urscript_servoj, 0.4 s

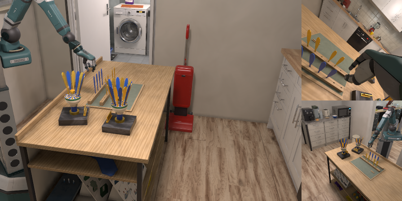R joints 50 25 123 -8 3, 407 -382 216, 4 -1 -100, 62 -79 3, 9, tips 15 30 124, 16 64 126, 7 44 74. Torso joints 730. Base. Camera -400 -1989 882, 57 69 -45, 78 -62 3
servoj([0.8653, 0.4446, 2.1515, -0.1314, 0.0483])
rq_move(232)
set_thumb([0.015, 0.030, 0.124])
set_index([0.016, 0.064, 0.126])
set_middle([0.007, 0.044, 0.074])
set_torso([0.730])
set_base([0.000, 0.000, 0.0000])

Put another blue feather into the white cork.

servoj([0.8035, 0.5500, 2.0833, -0.1358, 0.0509])
rq_move(233)
set_middle([0.006, 0.044, 0.073])
set_base([0.000, 0.000, -0.0003])
